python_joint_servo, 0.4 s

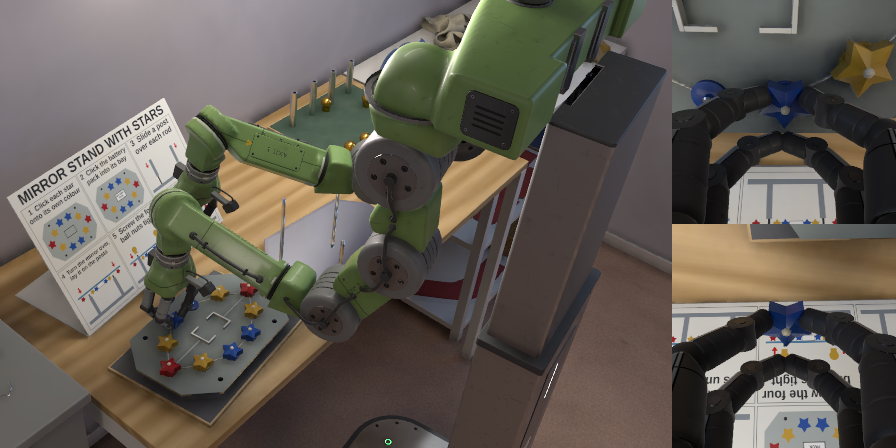R joints -37 28 12 71 130 121 80, 555 111 134, 26 1 -97, -5 100 0, 17, tips 18 -14 146, 18 18 146, -18 6 144, -18 -5 144. L joints 8 -5 23 89 134 127 39, 479 258 55, 11 3 -99, -3 100 2, 15, tips 18 16 146, 18 -15 145, -18 -6 142, -18 4 142. Torso joints 733. Base. Camera -278 1028 1172, 37 -68 -64, -84 -54 8
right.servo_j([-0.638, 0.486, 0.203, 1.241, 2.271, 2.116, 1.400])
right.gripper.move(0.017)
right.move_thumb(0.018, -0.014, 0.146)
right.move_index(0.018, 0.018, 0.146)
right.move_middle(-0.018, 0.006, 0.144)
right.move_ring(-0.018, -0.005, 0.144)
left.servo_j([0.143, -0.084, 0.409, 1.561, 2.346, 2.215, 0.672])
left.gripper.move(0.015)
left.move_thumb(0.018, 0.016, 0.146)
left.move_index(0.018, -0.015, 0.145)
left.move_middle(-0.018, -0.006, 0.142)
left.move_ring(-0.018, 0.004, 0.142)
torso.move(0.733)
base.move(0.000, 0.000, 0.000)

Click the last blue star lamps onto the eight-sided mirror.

right.servo_j([-0.655, 0.479, 0.205, 1.248, 2.263, 2.121, 1.412])
right.gripper.move(0.001)
right.move_thumb(0.019, 0.000, 0.140)
right.move_index(0.018, -0.003, 0.138)
right.move_middle(-0.018, -0.006, 0.138)
right.move_ring(-0.018, 0.007, 0.138)
left.servo_j([0.170, -0.119, 0.498, 1.592, 2.258, 2.352, 0.553])
left.gripper.move(0.019)
left.move_thumb(0.018, 0.019, 0.145)
left.move_index(0.018, -0.017, 0.145)
left.move_middle(-0.018, -0.008, 0.142)
left.move_ring(-0.018, 0.006, 0.141)
